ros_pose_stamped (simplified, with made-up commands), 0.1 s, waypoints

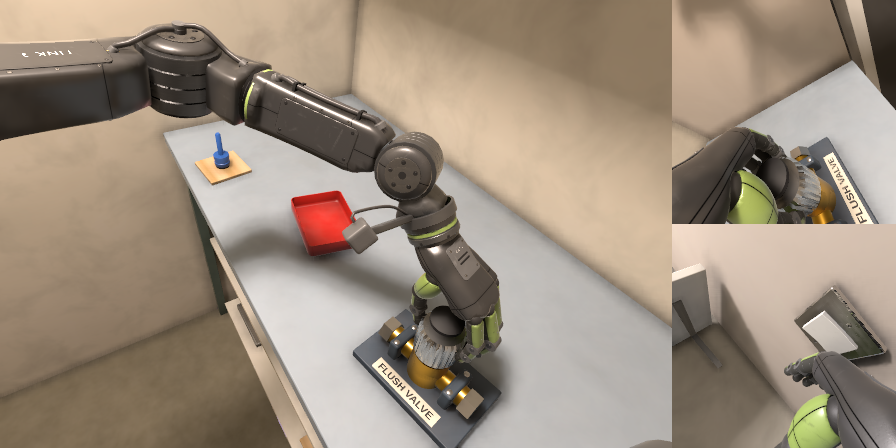R 590 -226 1212, 90 42 -7, 43 -87 25, 96, tips 15 -12 123, 21 106 124, 4 106 125, -13 107 122, -28 104 102. L 555 -21 930, 0 0 -100, -32 95 0, 50, tips 14 -15 124, 21 -81 125, 4 -80 125, -13 -75 121, -27 -77 109. Camera 290 -188 1359, 37 64 -67, 89 -46 6
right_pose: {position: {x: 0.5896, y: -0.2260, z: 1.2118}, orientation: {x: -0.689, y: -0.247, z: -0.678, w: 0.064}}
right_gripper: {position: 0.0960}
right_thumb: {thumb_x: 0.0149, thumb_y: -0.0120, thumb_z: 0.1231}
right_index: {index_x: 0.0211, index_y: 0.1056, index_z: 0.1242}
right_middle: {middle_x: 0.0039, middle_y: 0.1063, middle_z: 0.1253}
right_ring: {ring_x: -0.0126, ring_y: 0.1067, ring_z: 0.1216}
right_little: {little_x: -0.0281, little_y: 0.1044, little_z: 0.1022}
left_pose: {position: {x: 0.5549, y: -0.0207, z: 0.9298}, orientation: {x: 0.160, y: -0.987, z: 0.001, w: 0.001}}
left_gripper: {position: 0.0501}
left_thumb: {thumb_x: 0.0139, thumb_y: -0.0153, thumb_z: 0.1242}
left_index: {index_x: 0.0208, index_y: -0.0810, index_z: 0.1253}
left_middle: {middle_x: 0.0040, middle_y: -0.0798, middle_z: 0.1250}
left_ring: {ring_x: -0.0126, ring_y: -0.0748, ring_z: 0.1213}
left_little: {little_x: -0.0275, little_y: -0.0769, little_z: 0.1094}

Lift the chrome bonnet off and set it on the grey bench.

right_pose: {position: {x: 0.5893, y: -0.2272, z: 1.2110}, orientation: {x: -0.689, y: -0.246, z: -0.678, w: 0.064}}
left_pose: {position: {x: 0.5534, y: -0.0244, z: 0.9317}, orientation: {x: 0.296, y: -0.955, z: 0.003, w: 0.005}}
left_gripper: {position: 0.0351}
left_thumb: {thumb_x: 0.0189, thumb_y: -0.0477, thumb_z: 0.1160}
left_index: {index_x: 0.0199, index_y: -0.0600, index_z: 0.1213}
left_middle: {middle_x: 0.0047, middle_y: -0.0689, middle_z: 0.1228}
left_ring: {ring_x: -0.0126, ring_y: -0.0736, ring_z: 0.1213}
left_little: {little_x: -0.0274, little_y: -0.0761, little_z: 0.1094}
